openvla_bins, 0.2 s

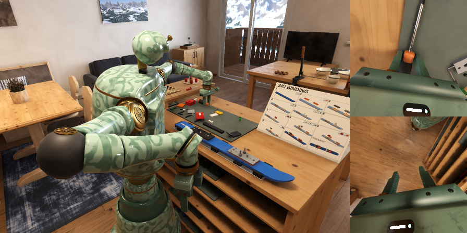R 37 259 660, 4 90 44, 29 -43 85, 54. L 237 -97 1606, 3 90 43, -79 29 -54, 34. Base. Camera 653, -4 -90 -44

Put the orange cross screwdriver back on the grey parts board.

128 128 128 128 128 128 125 128 128 128 128 128 128 89 128 128 128
